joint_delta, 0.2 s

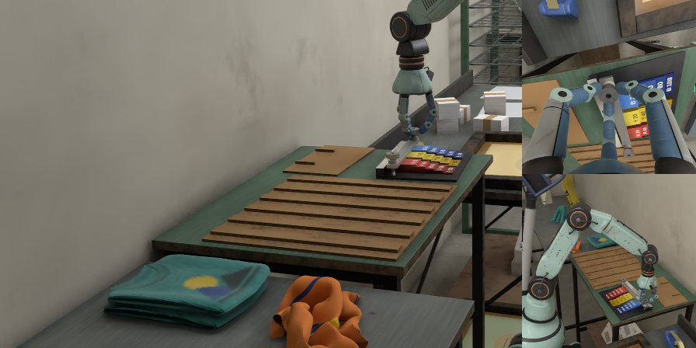R joints 24 12 102 6 55 -167, 414 -184 64, -1 0 -100, -77 64 1, 24, tips 0 -20 146, 17 10 146, -18 10 146. Torso joints 130. Base. Camera -210 1828 559, 45 -85 -27, -89 -45 -7

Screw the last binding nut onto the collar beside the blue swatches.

R501500500501500644485t500508497i492493495m509495496 B500500500
